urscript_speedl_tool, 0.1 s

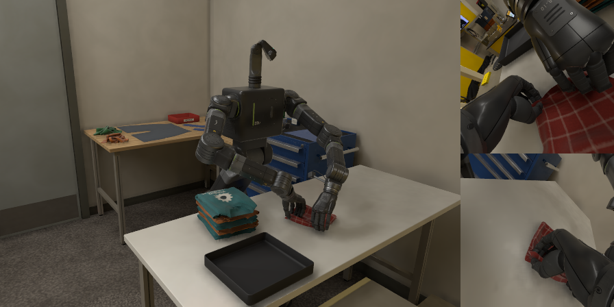R 264 668 1316, 4 100 6, 64 -7 77, 8, tips 16 39 122, 21 60 124, 4 64 124, -12 61 121, -28 63 109. L 364 668 1238, 2 100 3, 64 -4 77, 3, tips 16 -44 120, 20 -60 124, 4 -63 124, -13 -62 122, -28 -64 110. Base. Camera 1482, 0 29 96, 100 -2 0

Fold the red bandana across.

speedl(in_tool([0.000, 0.014, -0.004, 0.00, 0.00, 0.00]), a=5) # right
rq_move(253) # right
set_thumb([0.005, 0.047, -0.019]) # right
set_index([-0.005, -0.027, -0.010]) # right
set_middle([0.000, -0.017, -0.005]) # right
set_ring([0.000, 0.000, 0.000]) # right
set_little([-0.001, -0.014, 0.000]) # right
speedl(in_tool([-0.003, 0.010, 0.000, 0.00, 0.00, 0.00]), a=5) # left
rq_move(255) # left
set_thumb([0.005, -0.017, -0.010]) # left
set_index([0.000, 0.017, -0.005]) # left
set_middle([0.000, 0.013, -0.004]) # left
set_ring([0.000, 0.015, 0.000]) # left
set_little([0.005, 0.017, 0.000]) # left
set_base([0.000, 0.000, 0.00])
